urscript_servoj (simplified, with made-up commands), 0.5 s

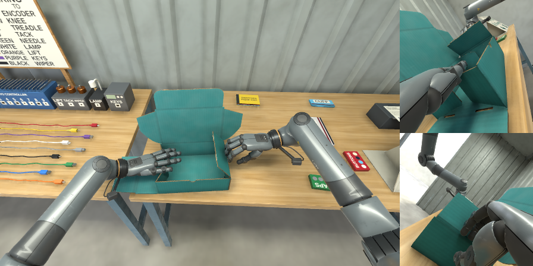R joints 21 37 -14 89 109 -81 -75, 521 -126 87, -3 56 -83, -4 83 56, 30, tips 17 22 124, 25 67 124, 6 69 124, -15 73 121. L joints 0 36 -14 106 85 -53 -53, 503 144 12, 13 -42 -90, -46 77 -43, 27, tips 59 -103 74, 33 -140 100, 6 -152 102, -22 -143 99. Torso joints 650. Base. Head 0 46. Camera 128 -3 626, 70 0 -72, 0 -100 0
right: servoj([0.3706, 0.6373, -0.2450, 1.5526, 1.9016, -1.4063, -1.3094])
right: rq_move(176)
right: set_thumb([0.017, 0.022, 0.124])
right: set_index([0.025, 0.067, 0.124])
right: set_middle([0.006, 0.069, 0.124])
right: set_ring([-0.015, 0.073, 0.121])
left: servoj([0.0083, 0.6265, -0.2428, 1.8551, 1.4849, -0.9303, -0.9206])
left: rq_move(183)
left: set_thumb([0.059, -0.103, 0.074])
left: set_index([0.033, -0.140, 0.100])
left: set_middle([0.006, -0.152, 0.102])
left: set_ring([-0.022, -0.143, 0.099])
set_torso([0.650])
set_base([0.000, 0.000, 0.0000])
set_head([-0.0015, 0.8025])

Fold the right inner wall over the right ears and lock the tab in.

right: servoj([0.4720, 0.6954, -0.4670, 1.7080, 1.5771, -1.3266, -1.0342])
right: rq_move(151)
right: set_thumb([0.017, 0.021, 0.124])
right: set_index([0.026, 0.078, 0.125])
right: set_middle([0.006, 0.076, 0.125])
left: servoj([0.0206, 0.6235, -0.2550, 1.8249, 1.4802, -0.9377, -0.9240])
left: rq_move(184)
left: set_thumb([0.058, -0.103, 0.075])
left: set_index([0.033, -0.141, 0.100])
left: set_middle([0.006, -0.153, 0.102])
left: set_ring([-0.022, -0.140, 0.101])
set_torso([0.649])
set_base([0.000, 0.000, -0.0001])
